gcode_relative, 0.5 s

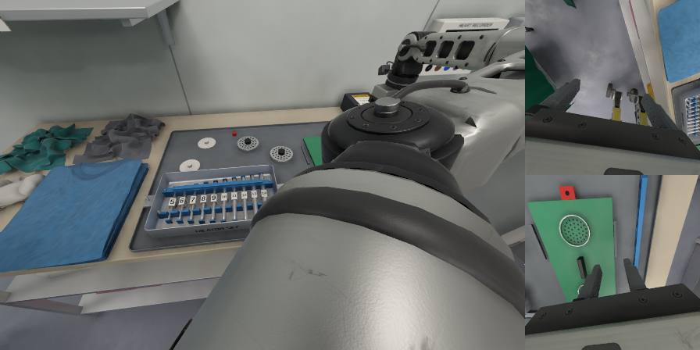R 20 -705 134, 0 1 -100, -68 -74 0, 40. L 492 254 256, 0 0 -100, 0 -100 0, 110. Base. Head -60 48. Camera 79 -68 466, 34 -58 -74, -87 -50 0

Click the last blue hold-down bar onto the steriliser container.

T1 G91 G1 X-42.6 Y-49.9 Z-0.1 A0.0 B0.0 C-9.8 S39.9
